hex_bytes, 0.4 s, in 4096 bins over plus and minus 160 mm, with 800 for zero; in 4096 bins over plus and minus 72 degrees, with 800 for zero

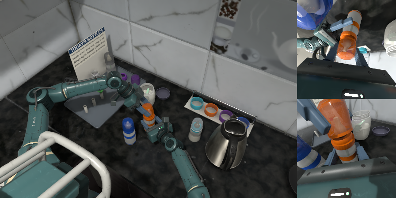R -20 929 650, -51 26 82, 85 0 52, 52. L -22 850 651, 63 76 -15, 9 12 99, 50. Base. Camera 998, -2 77 64, 100 2 0

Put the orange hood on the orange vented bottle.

8008008008008008009477E27D38427C186281F91F800800800
